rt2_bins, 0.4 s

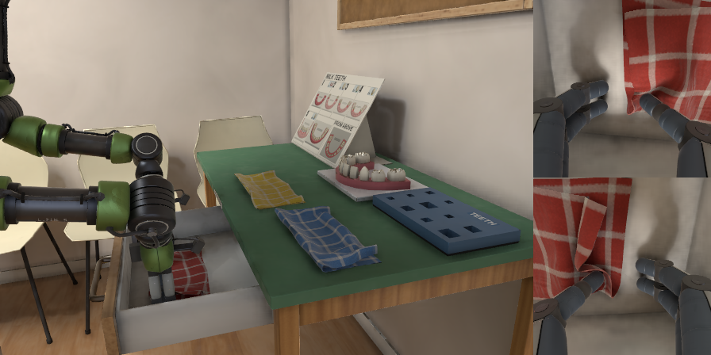R 321 -132 690, 0 0 -100, 2 -100 0, 35, tips 0 -29 146, 12 23 147, -12 23 147. L 322 120 689, 0 0 -100, 2 -100 0, 34, tips 0 28 145, 12 -23 147, -12 -23 147. Base. Camera 333 -838 1147, 26 92 -30, 96 -28 -4

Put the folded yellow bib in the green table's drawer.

0 128 127 137 128 128 128 174 128 131 128 128 128 128 128 130 128 128 129 137 128 128 128 180 128 125 128 128 128 128 128 128 128 128 128 128
